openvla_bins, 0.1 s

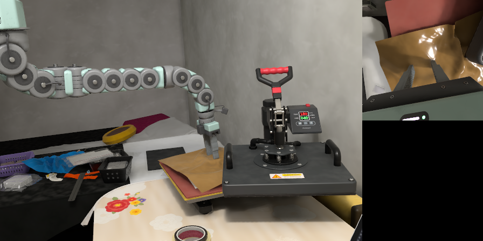R 131 139 1551, 17 95 27, 39 19 -90, 46. Base. Camera 1382, -8 -97 -24

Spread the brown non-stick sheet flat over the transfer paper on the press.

131 129 124 128 133 129 107 128 128 128
